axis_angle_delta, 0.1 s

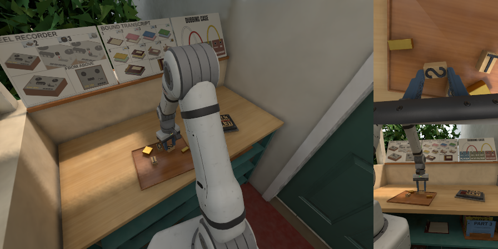R 532 34 55, 0 0 -100, -37 93 0, 41. Base. Camera 2 123 695, 69 -24 -68, -33 -94 0

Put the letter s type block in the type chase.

position: 0.5 -2.2 2.5; rotation: 0.00 0.00 1.00 4.4; gripper: 3.5
base: 0.0 0.0 0.0
